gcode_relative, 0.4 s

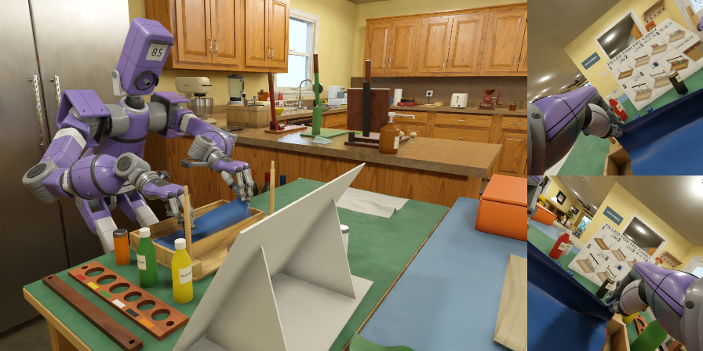R 727 -271 89, 50 1 -86, 86 0 50, 0, tips 13 40 125, 25 49 125, 6 51 126, -11 43 56. L 725 -60 106, 50 0 -87, -87 -1 -50, 0, tips 14 -40 126, 25 -48 125, 7 -49 126, -10 -43 56. Base. Camera 1346 -768 424, -60 76 -26, 79 62 1

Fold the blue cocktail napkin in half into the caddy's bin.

T1 G91 G1 X-9.2 Y0.6 Z0.0 A-0.4 B0.5 C0.0 S0.0
T2 G91 G1 X-10.0 Y-0.1 Z-0.1
